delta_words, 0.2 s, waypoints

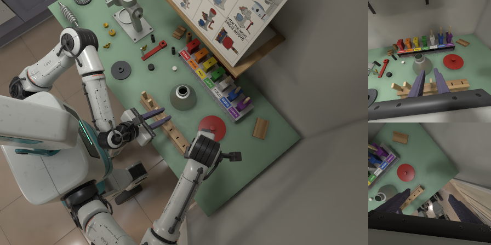R 47 804 63, 0 100 0, -23 0 -97, 128. L -76 906 247, 60 64 48, 63 0 -78, 30. Camera 1063, 0 97 23, 100 0 0

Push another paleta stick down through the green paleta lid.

R right 0 L down 15 away 1 tipaway 0
